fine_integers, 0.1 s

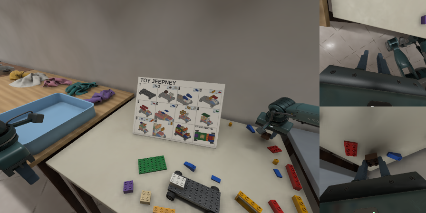R 531 -565 44, 24 -34 -91, 82 57 0, 30. L 340 326 149, 0 0 -100, -53 -85 0, 26. Base. Camera 118 -7 489, 84 -7 -53, -8 -100 0
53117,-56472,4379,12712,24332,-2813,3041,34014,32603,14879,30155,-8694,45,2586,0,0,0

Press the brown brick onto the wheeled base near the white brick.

50699,-52179,4879,16523,22261,-3648,6,34039,32578,14876,30157,-8696,40,2586,8,0,1
